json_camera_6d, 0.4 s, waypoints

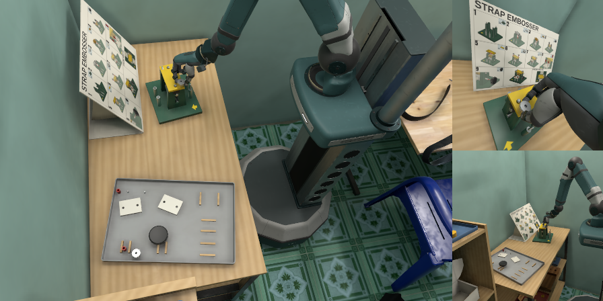R -159 -242 1197, -24 67 70, -82 -53 23, 7, tips 6 32 123, 17 63 126, 6 45 63. Base. Camera 1083, 8 -49 -87
{"arm": {"position": [-0.159, -0.242, 1.197], "rotation": [-0.526, 0.517, -0.675, -0.816, -0.532, 0.228], "gripper": 0.007, "thumb": [0.006, 0.032, 0.123], "index": [0.017, 0.063, 0.126], "middle": [0.006, 0.045, 0.063]}, "base": [0.000, 0.000, 0.000]}

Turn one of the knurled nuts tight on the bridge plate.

{"arm": {"position": [-0.159, -0.242, 1.197], "rotation": [-0.531, 0.517, -0.672, -0.813, -0.536, 0.230], "gripper": 0.000, "thumb": [0.027, 0.066, 0.107], "index": [0.022, 0.028, 0.109], "middle": [0.006, 0.045, 0.063]}, "base": [0.000, 0.000, 0.000]}
